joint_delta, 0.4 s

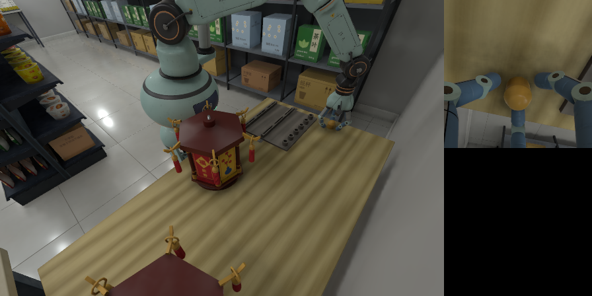R joints -28 66 72 -3 38 -130, 525 287 9, 0 0 -100, -94 34 0, 46, tips 0 -31 147, 26 15 146, -27 16 146. Torso joints 318. Base. Camera 592 -515 562, -47 55 -69, 80 59 -8

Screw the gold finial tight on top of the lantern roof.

R500500500500500500491t500505500i496498500m504498500 B500500500
